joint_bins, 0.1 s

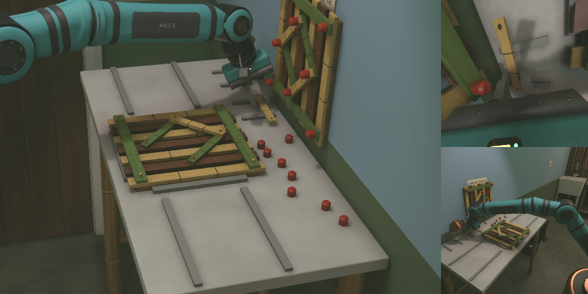R joints 0 39 63 -10 57 -64, 1098 -26 20, 36 -15 -92, -85 35 -39, 23. Camera 56 -1249 853, 52 68 -52, 81 -58 4

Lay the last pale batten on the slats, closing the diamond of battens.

128 128 128 128 128 128 1
